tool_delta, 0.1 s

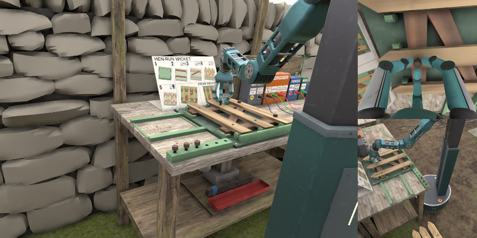R 243 319 1198, 0 100 0, -5 0 -100, 23, tips 0 -20 153, 17 10 152, -17 10 152. Base. Camera 388, 2 35 94, 100 -6 0

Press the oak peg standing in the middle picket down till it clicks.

R500500492500500500492t500504500i497498500m503498500 B500500500
